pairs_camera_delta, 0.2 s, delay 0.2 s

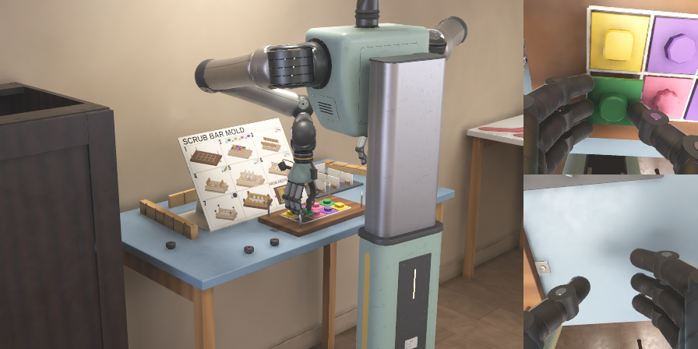R 366 -54 2533, 0 96 29, 75 -19 64, 34, tips 0 -27 144, 23 25 146, 0 25 146, -23 26 147. L 126 100 2267, 1 96 29, 74 -20 64, 28, tips 0 24 145, 23 -23 146, 0 -22 147, -23 -22 147. Base. Camera 1638, -1 -96 -28

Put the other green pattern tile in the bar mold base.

R: rotation rx=+0.0 ry=+0.0 rz=-0.1 grip=+1 thumb thumb_x=+0 thumb_y=-1 thumb_z=+0 index index_x=+0 index_y=+1 index_z=+0 middle middle_x=+0 middle_y=+0 middle_z=+0 ring ring_x=+0 ring_y=+0 ring_z=+0 | L: position x=+2 y=+15 z=+3 rotation rx=-0.1 ry=-0.5 rz=-0.1 grip=-15 thumb thumb_x=+0 thumb_y=-31 thumb_z=-16 index index_x=+0 index_y=+16 index_z=-5 middle middle_x=+0 middle_y=+17 middle_z=-6 ring ring_x=+0 ring_y=+17 ring_z=-6 | base forward=+0 left=+0 turn_left=+0.0
